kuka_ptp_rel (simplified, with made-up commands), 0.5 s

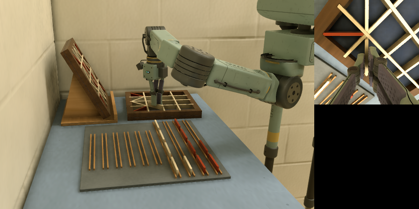R joints -16 107 79 112 70 93 -41, 539 -302 879, -1 -1 -100, -85 -52 1, 5. Torso joints 560. Base. Camera 956 851 1281, -33 -89 -32, -94 34 0

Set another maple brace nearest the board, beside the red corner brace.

PTP_REL {A1 -0.13, A2 -0.78, A3 1.14, A4 0.96, A5 1.13, A6 -0.99, A7 -0.38}
GRIP(0.0)
